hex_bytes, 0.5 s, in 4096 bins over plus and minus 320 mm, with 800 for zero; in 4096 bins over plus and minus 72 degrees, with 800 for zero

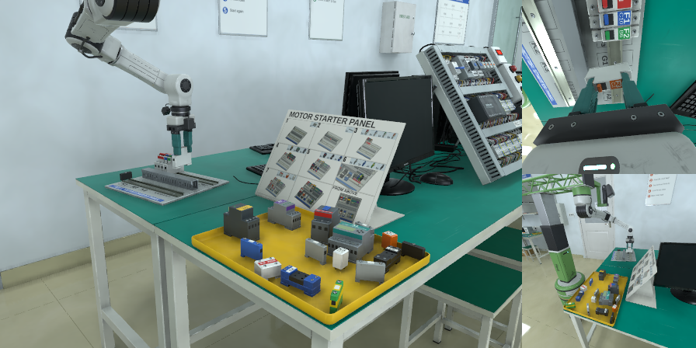R -275 302 1425, 1 100 0, 53 0 85, 44. Base. Camera 418, 0 26 96, 100 0 0

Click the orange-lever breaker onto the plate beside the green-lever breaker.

8E386B8A180380A879A2E800800800
